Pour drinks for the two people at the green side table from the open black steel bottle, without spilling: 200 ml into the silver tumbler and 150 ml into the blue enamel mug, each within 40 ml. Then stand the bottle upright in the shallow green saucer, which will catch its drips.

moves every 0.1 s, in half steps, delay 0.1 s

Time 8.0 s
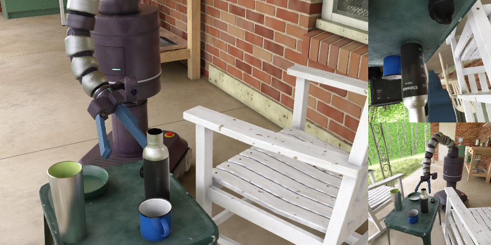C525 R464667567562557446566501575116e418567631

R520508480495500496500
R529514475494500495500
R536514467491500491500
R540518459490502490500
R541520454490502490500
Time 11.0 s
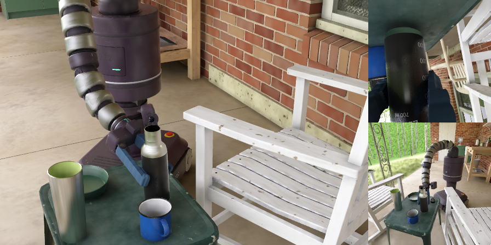C525 R481673543568540438569496573070e412595624

R486422480509512481500
R483422473510516476500
R482432468512516472500
R484444467512516469500
R484456467512518472500
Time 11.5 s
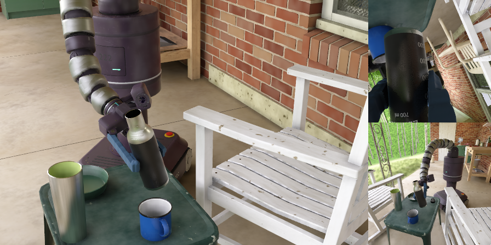C525 R478657537567533434574474562070e412585624

R481464467514518471500
R480468465514516471500
R480474465514516471500
R480476468514518471500
R480478468514518471500
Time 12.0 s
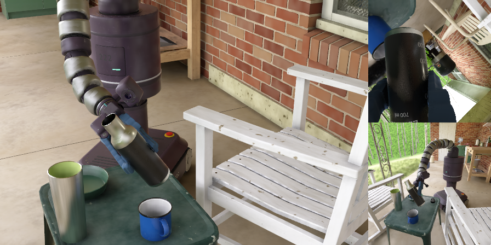C525 R473650527564524428571445544070e410586622

R480478468515516472500
R478478466516516471500
R476476463515518470500
R477476465514516471500e510502483
R478476466514516471500
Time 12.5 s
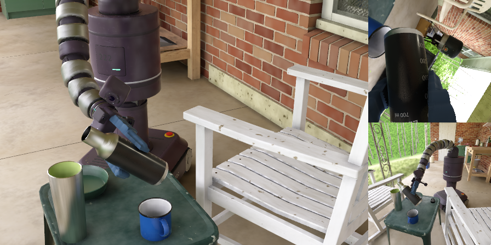C525 R467645517559518421557421525070e409589620

R477474465515516472500
R479474471513514476500
R484476477510512480500
R488480484508510484500
R489484488503508488500
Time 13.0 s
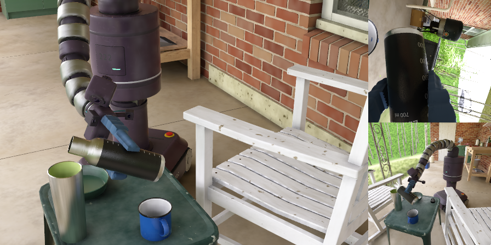C525 R462641508553515417539408508070e410589617

R494488495503504493500
hold
hold
hold
hold
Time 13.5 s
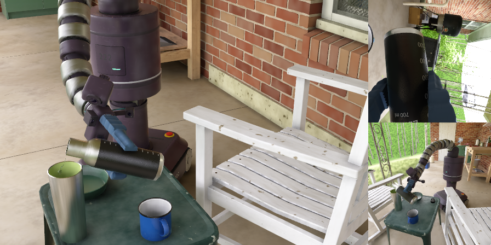C525 R461640507552515416535407505070e411589617

hold
R498492501
R497492502
hold
hold
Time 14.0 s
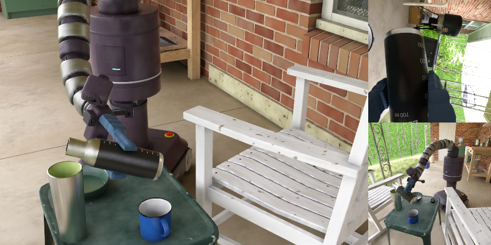C525 R460640507551515416535407505070e411589617

hold
hold
hold
hold
hold
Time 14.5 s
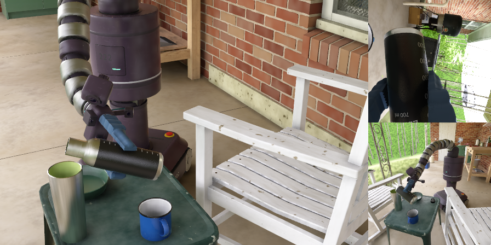C525 R460640507552515416535407505070e410589617

hold
hold
hold
hold
hold
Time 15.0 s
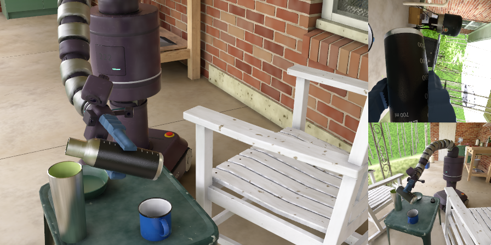C525 R460640507552515416535407505070e410589617

hold
hold
hold
hold
R501492504500500493500
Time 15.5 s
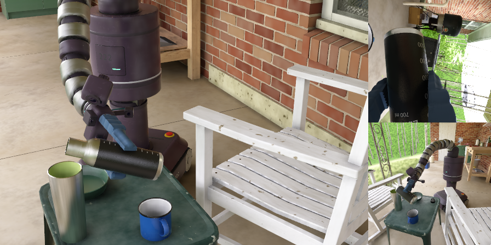C525 R460640507552515416535407505070e410589617

R501492504501500487500
R501492504501500484500
R501490504503500483500
R501490504502500482500
R498490504501500484500
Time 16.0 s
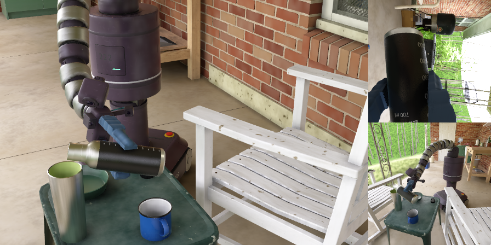C525 R461639508553509416523403504070e410592617

R498490504502500486500
R497484502502500489500
R497484502500500493500
R497486502499500496500
R498490501500500497500
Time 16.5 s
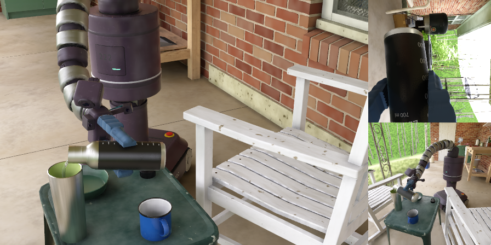C525 R460637508554504416512401503070e408594618

R498490501500500497500
hold
R500492503
R500492503499500498500
R498490501500500497500
